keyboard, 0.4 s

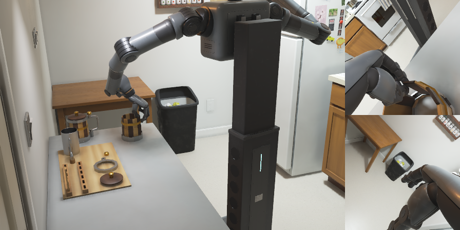R 530 261 2215, 0 100 0, -49 0 87, 96, tips 17 -13 122, 29 106 123, 6 107 125, -18 107 121. L -189 680 1811, -7 100 -2, -100 -7 4, 0, tips 17 -42 121, 24 -56 124, 6 -56 122, -13 -42 56. Base. Camera 1603, -1 34 94, 100 3 0

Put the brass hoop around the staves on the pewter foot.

L> f10 thumb 1 -1 0 index 0 1 -1 middle 0 1 0 ring 0 -1 0
